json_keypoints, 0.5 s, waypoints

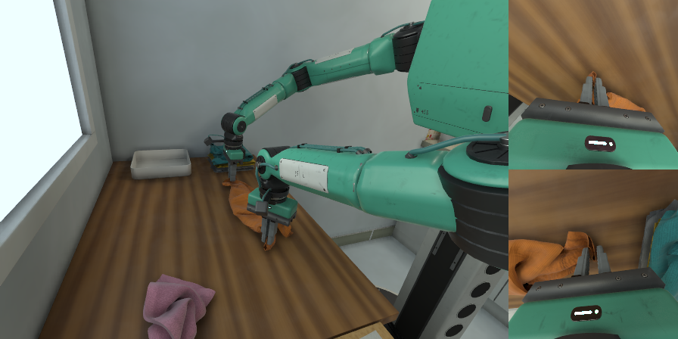R 588 -386 809, -1 -1 -100, 15 -99 1, 15. L 536 -13 818, -1 0 -100, 75 -66 0, 6. Base. Camera 697 457 1227, -21 -89 -41, -98 19 8
{"right": {"points": [588.6, -385.2, 928.8, 585.0, -368.7, 808.7, 590.4, -403.5, 808.9]}, "left": {"points": [537.0, -13.0, 938.4, 545.7, -21.6, 818.3, 526.5, -4.7, 818.4]}, "base": [0.0, 0.0, 0.000]}

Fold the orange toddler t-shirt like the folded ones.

{"right": {"points": [589.3, -390.8, 930.1, 585.5, -371.5, 809.9, 592.0, -413.2, 810.4]}, "left": {"points": [537.1, -13.0, 938.4, 546.4, -22.1, 818.3, 526.0, -4.1, 818.4]}, "base": [-0.1, 0.0, 0.001]}
